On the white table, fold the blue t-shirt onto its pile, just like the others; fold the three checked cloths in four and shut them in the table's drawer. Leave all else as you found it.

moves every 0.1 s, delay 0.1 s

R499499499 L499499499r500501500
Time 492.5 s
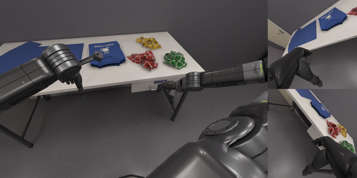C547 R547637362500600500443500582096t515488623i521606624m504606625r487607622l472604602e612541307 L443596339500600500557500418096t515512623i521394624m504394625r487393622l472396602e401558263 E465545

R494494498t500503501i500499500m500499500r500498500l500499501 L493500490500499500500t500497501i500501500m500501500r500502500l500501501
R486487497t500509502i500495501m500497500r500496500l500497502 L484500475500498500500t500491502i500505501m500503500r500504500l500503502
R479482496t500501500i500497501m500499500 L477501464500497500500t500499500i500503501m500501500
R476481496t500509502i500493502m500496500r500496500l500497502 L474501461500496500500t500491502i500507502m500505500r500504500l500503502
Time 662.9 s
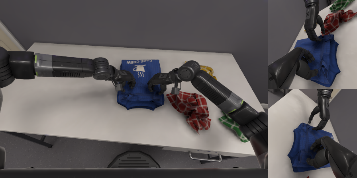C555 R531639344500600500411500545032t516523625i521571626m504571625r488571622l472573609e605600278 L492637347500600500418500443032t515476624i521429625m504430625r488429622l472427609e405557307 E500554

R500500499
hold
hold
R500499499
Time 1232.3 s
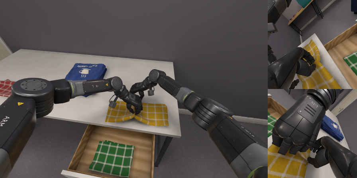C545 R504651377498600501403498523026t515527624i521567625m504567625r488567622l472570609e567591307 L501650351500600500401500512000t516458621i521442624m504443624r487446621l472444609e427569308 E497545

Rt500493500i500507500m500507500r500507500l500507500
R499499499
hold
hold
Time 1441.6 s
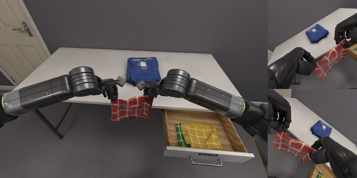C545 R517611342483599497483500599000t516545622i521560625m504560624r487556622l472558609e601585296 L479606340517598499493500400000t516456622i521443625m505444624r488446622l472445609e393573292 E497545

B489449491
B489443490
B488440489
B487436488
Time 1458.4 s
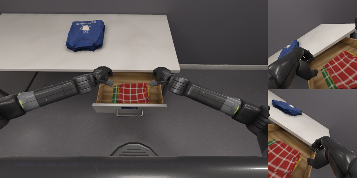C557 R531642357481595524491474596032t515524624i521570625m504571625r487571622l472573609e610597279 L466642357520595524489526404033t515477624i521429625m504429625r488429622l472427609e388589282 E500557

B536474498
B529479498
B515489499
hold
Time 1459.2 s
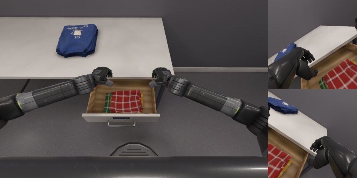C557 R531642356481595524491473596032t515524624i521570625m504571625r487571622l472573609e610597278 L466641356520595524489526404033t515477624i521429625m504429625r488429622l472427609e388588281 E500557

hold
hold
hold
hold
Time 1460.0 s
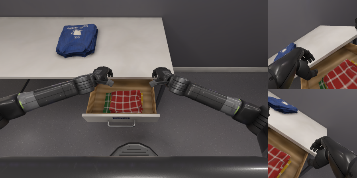C557 R532642355481595524491474596033t515523624i521571625m504571625r487572622l472573609e610596276 L466642354519595524490526404033t515477624i521429625m504429625r488429622l472427609e387589279 E500557

R521492476502501498500t500497500i500502500m500503500r500502500l500502500 L502503456507495503500e497514478
R520493477502500498500t500495500i500505500m500504500r500504500l500504500 L502503457506495503500e498513480
R520494479502500498500t501497500i500502500m500502500r500502500l500502500 L502504459506495503500e500514480
R521494479t501495500i500505500m500505500r500505500l500505500 L502506459506495503500e501516479
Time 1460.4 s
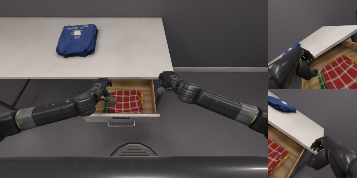C557 R540640346484595527491471595042t514518624i521575625m504576626r487576622l472578609e618593269 L466644338514593534495535406033t515477624i521429625m504429625r488429622l472427609e385595270 E500557

R520493480501500498500t500498500i500502500m500502500r500502500l500502500 L503506460506496502500e503516479
R521494480501500498500t500494500i500506500m500506500r500506500l500506500 L504508460507496502500e505518479
R520494482502501498500t500498500i500502500m500502500r500502500l501502500 L506510464507497503500
R520496483502501497500t500493500i500507500m500506500r500507500l501506500 L508513468508498503500
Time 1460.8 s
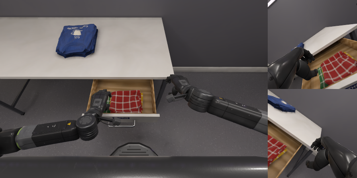C557 R549637338486595529490469595052t515514624i521580625m504580626r487581622l472583610e625586260 L467646322508590543499543410033t515477624i521429625m504429625r488429622l472427609e386602261 E500557

R520496485502501497500t500498500i500502500m500502500r500502500l500501500 L509517470508498503500
R520496486501501497500t500493500i500506500m500506500r500506500l500505499 L511519470508498502500
R520496486501501498500t500498500i500501500m500502500r500501500l500502499 L511518471508499502500
R519497487501501498500t500493500i500506500m500506500r500506500l500507498 L511519474508499502500e517516486
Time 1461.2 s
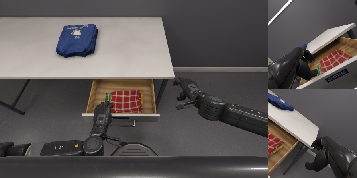C557 R557635332490594532490467594062t515508624i521585625m504585626r487586622l473586610e630580253 L471652309503585553500553415033t515477624i521429625m504429625r488429622l472427609e391610253 E500557

R516498489501501498500t500498500i500502500m500502500r500502500l500502499 L510520477508499502500e518515489
R513498492501501498500t500493500i500507500m500507500r500507500l500505498 L511522483507499501500e519515491
R510499495t500498500i500502500m500502500r500502500l500502499 L510524488505500501500e518514492
R507499496500500498500t500493500i500507500m500507500r500507499l500505498 L510526493504500500500e518513495
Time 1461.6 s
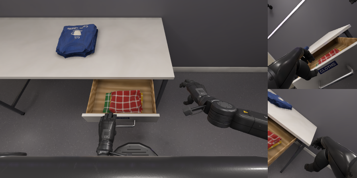C557 R564635327493594534491466593073t515503624i521591626m504591626r487591622l473592608e634573248 L475660300501578563500563422033t515477624i521429625m504429625r488429622l472427609e398616248 E500557

R506499498t500498500i500502500m500502500r500503499l500502500 L510527494504500500500e519512496
R505499498500500498500t500493500i500507500m501507500r500507500l500505498 L510527495504500500500
R505500498t500497500i500503500m501503500r500503500l500502499 L509526496503500500500
R504500498500501499500t500493499i500504500m500508499r501507500l500506497 L508525497503500500500
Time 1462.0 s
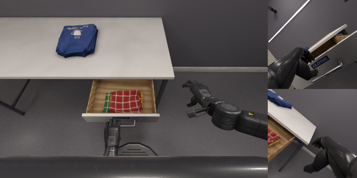C557 R567634325495594534490466593085t515497624i521597626m504597626r487597622l472597606e635570247 L479671297500574568500568426033t515477624i521429625m504429625r488429622l472427609e406621246 E500557

R504500498500501499500t500497500i500502500m500503500r501503500l500503498 L507523498504500500500
Rt500495499i500505499m500505500r500505500l500504498 L505520501
R501500500t500499500i500502499m500501500r500501500l500502499 L503517503
Rt500497499i500503499m500503500r500503500l500503499 L501514506
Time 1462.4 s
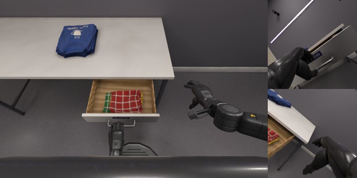C557 R569634324496594534491465593096t515490624i521603625m504603626r488604622l472602604e635568246 L482680296500570571500571430033t515477624i521429625m504429625r488429622l472427609e413625245 E500557

R500499501 L500512506
L499507505
hold
hold
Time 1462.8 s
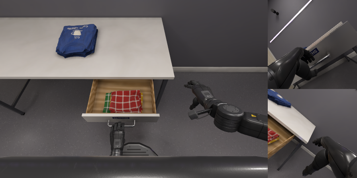C557 R569634324497594534491465593096t514488623i521605624m504606626r488607622l473603603e635568245 L483685298500570571500571430033t515477624i521429625m504429625r488429622l472427609e416626245 E500557

hold
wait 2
R499500503 L499501502
hold
Rl499502499 L499500502
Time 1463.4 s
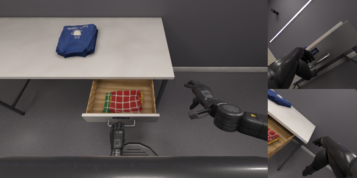C557 R569634325496594534491465593096t514487623i521605624m504606626r488607622l473603603e635568246 L483685299500571571500571429033t515477624i521429625m504429625r488429622l472427609e416626245 E500557

R498500501
hold
R499500501
L499501502i500501500r500501500
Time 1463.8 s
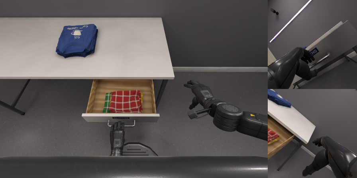C557 R569635325496594534491465593096t515487623i521605624m504606626r488607622l472604602e635569246 L483685299500571571500571429033t515477624i521429625m504429625r488429622l472427609e416626245 E500557

L499504504t501495499i500504499m500502499
L499506507t500501500i500501500m501500500r500502500l500501500
L499506508t500496500i500502500m500501500r500501500
L499507508t500502501i500500501r500501500
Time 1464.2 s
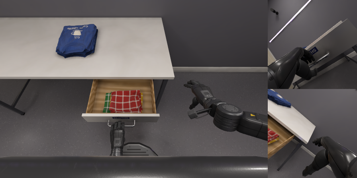C557 R569635325496594534491465593096t515487623i521605624m504606626r488607622l472605602e635569246 L483687300500570571500571430030t515476624i521431625m504430625r488430622l472428609e417626246 E500557

L500507508t500499500i500501500l500501500
L500506507t501493499i500504499m500503500
Lt500499500i500500499m500501500l500501500
L499501501i500499500
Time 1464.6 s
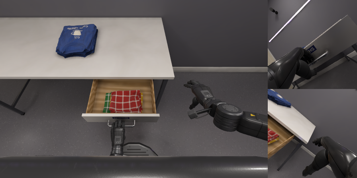C557 R569635325496594534491465593096t515487623i521605624m504606626r488607622l472605602e635569246 L483690303500570571500571430024t516472624i521434625m504432625r488431622l472429609e419627247 E500557

hold
hold
Lt500497500i500503500m500504500r500504500l500504500
Lt500496500i500502500m500501500
Lt500500501i500501500r500501500l500501500
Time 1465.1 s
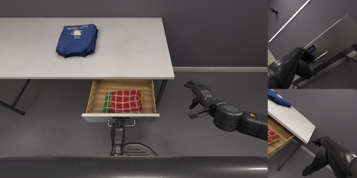C557 R569635325496594534491465593096t515487623i521605624m504606626r488607622l472605602e635569246 L483690303500570571500571430024t515473624i521434625m504434625r488433622l472431609e419627247 E500557

Lt500498500i500501500m500501500r500501500l500501500
Lt501491498i500505499m500504500r500504500l500504500
Lt500496500i500503500m500503500r500504500
Lt500499500i499500500m501500500r500503500
Lt500492498i500504499m500502499
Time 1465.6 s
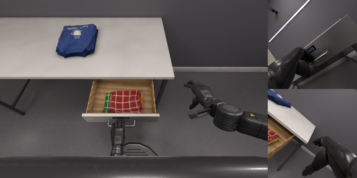C557 R569635325496594534491465593096t515487623i521605624m504606626r488607622l472605602e635569246 L483690303500571571500571429014t516466623i521438625m504436625r488437622l472435609e419627247 E500557

Lt499501500i500500501m500501500
Lt500493498i500503499m500502499
Lt499505502i500499501m500500501
Lt500501500i500501499
Lt501495498i500504499m500502500r500504500l500504500
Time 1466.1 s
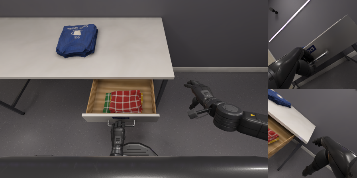C557 R569635325496594534491465593096t515487623i521605624m504606626r488607622l472605602e635569246 L483690303500571571500571429011t515464624i521439625m504437625r488438622l472436609e419627247 E500557

Lt500499500i500503500m500503500
Lm500505500
Lt500502501i500498501m500501500
Lt501490497i500505499m500503499
Lt502480492i500510496m500505497l501502499
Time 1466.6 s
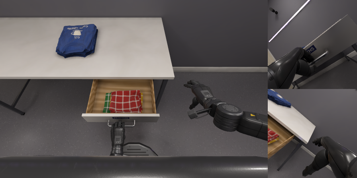C557 R569635325496594534491465593096t515487623i521605624m504606626r488607622l472605602e635569246 L483690303500570571500571430007t515464624i521441625m504441625r488442622l472439610e419627247 E500557

Lt502482493m500505498
Lt501490496r500504500l501503499
Lt500496499i499503499m500499501l500502500
Lt501491496i499506498m500501500
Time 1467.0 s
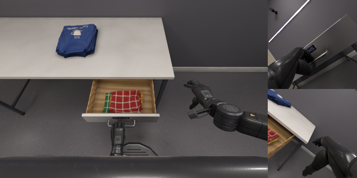C557 R569635325496594534491465593096t515487623i521605624m504606626r488607622l472605602e635569246 L483690303500571571499571429000t516455621i521445624m504446623r488443622l472438609e419627247 E500557

Lt502486493i499508497m500502499r500503499
Lt502485493i499509497r500504498l501503499
Lm500502499
hold
Lt502485494i500509497
Li500509496r501502499l500502500
Lt502484493i500510496m500502500
Ll500503499
hold
Lm500502499
Lt502484493i499510496
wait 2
L499499504
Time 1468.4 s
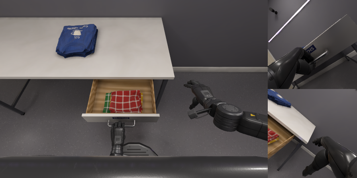C557 R569635325496594534491466593096t515487623i521605624m504606626r488607622l472605602e635569246 L483690303500571571499571429000t516455622i521446624m504448623r488445621l472439609e419627247 E500557

L499499509e501499507
L499498514t503483492e501499510
L500497518t503483492l501501500
L499497523
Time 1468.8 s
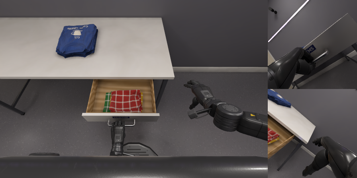C557 R569635325496594534491465593096t515487623i521605624m504606626r488607622l472605602e635569246 L483690306500571571499571429000t515455622i521446624m504448623r488447620l472441608e419627249 E500557

L499497526
L499497529
L499497530
L499497530
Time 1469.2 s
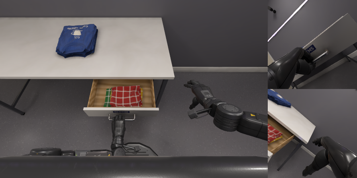C557 R569635325496594534491465593096t515487623i521605624m504606626r488607622l472605602e635568246 L483690315500571571499571429000t515455622i521446624m504448623r488447620l473440609e420626253 E500557

L499497530
L500497530
L499496531
L499496530e505496517
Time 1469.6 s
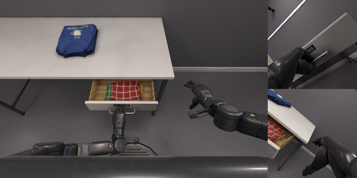C557 R569635325497594534491465593096t515487623i521605624m504606626r488607622l472605602e635569246 L483690326500571571499571429000t515455622i521446624m504448623r488447620l473440609e422626258 E500557

L499497530
L500497530
L499496530
L499496529
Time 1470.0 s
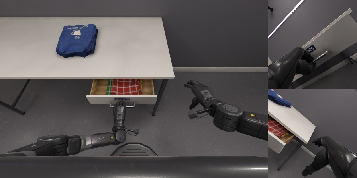C557 R569635325496594534491466593096t515487623i521605624m504606626r488607622l472605602e635569246 L483690337500571571499571429000t515455622i521446624m504448623r488447620l473440609e425625263 E500557

L499496529
L500496529
L499496529
L499496529
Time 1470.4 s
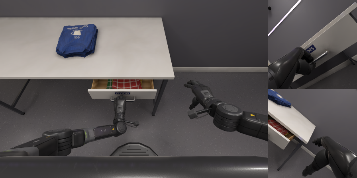C557 R569635325496594534491466593096t515487623i521605624m504606626r488607622l472605602e635569245 L483690348500571571499571429000t515455622i521447624m504448623r488447620l473440609e429623268 E500557

L499496528
L500496525
L499496522
L499496519
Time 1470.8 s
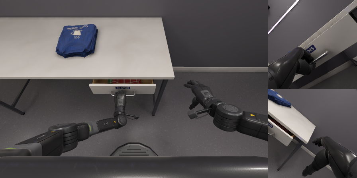C557 R569635325496594534491466593096t515487623i521605624m504606626r488607622l472605602e635569245 L483690358500570571500571430000t515455622i521447624m504448623r488447620l473440609e433622273 E500557

L499496516
L500497514
L499496513
L499496508
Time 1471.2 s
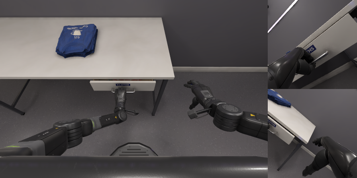C557 R569635325496594534491466593096t515487623i521605624m504606626r488607622l472605602e635569245 L483690365500570571500571430000t515456622i521447624m504449623r488447620l473441609e438621276 E500557

hold
hold
L499497500
hold
hold
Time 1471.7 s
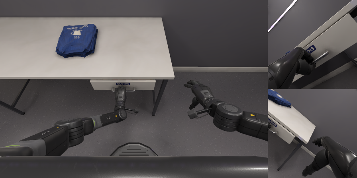C557 R569635325496594534491466593096t515487623i521605624m504606626r488607622l472605602e635569245 L483690366500570571500571430000t516456622i521447624m504449623r488447620l473441609e439620277 E500557

L499497502
L500497504
L500497505
L499498505
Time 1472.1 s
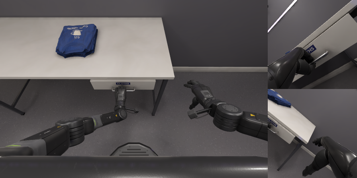C557 R569635325496594534491466593096t515487623i521605624m504606626r488607622l472605602e635569245 L483690367500570571500571430000t515456622i521447624m504449623r488447620l473441609e440620278 E500557

L499498505
L499498504
hold
hold
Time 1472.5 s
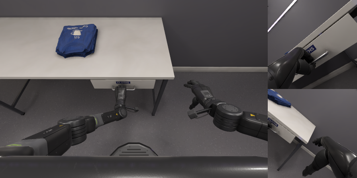C557 R569635325496594534491466593096t515487623i521605624m504606626r488607622l472605602e635569245 L483690369500570571500571430000t515456622i521447624m504449623r488447620l473441609e442620279 E500557

L499498500
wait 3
L499498502
L499498504
hold
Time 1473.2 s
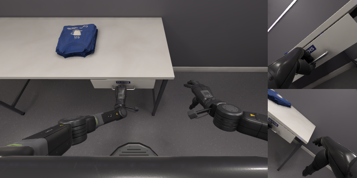C557 R569635325496594534491466593096t515487623i521605624m504606626r488607622l472605602e635569245 L483690370500570571500571430000t515456622i521447624m504449623r488447620l473441609e442619279 E500557

hold
hold
L499498502
L499498503
